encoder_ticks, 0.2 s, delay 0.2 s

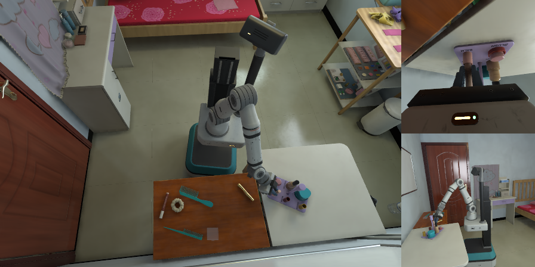R joints -27 17 125 88 28 59, 486 334 56, 27 66 -71, -93 36 -2, 15. Torso joints 311. Base. Camera 739 -78 1194, -44 -2 -90, -9 100 2
1739,2243,3468,3053,2362,2720,15,311,0,0,2048

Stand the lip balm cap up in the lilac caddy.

1739,2246,3470,3063,2362,2709,29,311,0,0,2048
